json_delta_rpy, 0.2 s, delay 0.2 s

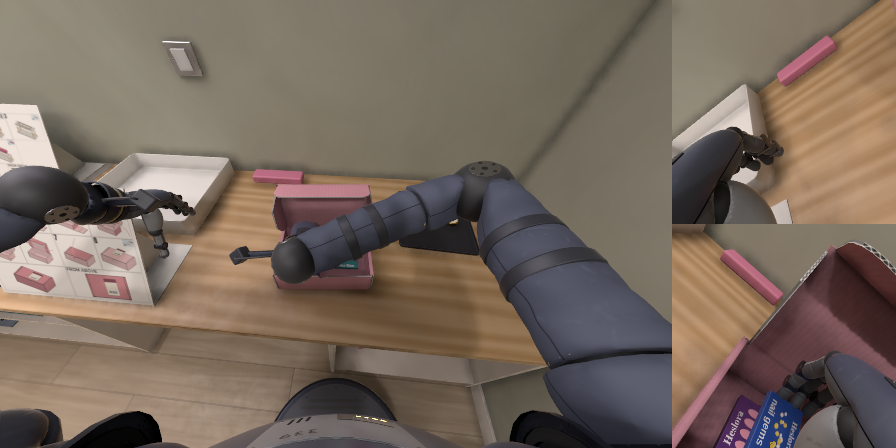R 457 78 897, 18 0 -98, 98 0 18, 55, tips 15 10 124, 21 79 125, 4 80 125, -13 78 122, -28 75 109. L 448 352 990, 0 1 -100, -100 0 0, 96, tips 15 12 123, 21 -106 124, 4 -106 125, -13 -107 121, -28 -105 102. Base. Head 0 49. Camera 129 -1 1373, 66 0 -75, 0 -100 0

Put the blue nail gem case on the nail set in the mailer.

{"right": {"position": {"x": 3.3, "y": -0.5, "z": -21.5}, "rotation": {"roll": 0.4, "pitch": 3.1, "yaw": 0.0}, "grip": 0.41}}
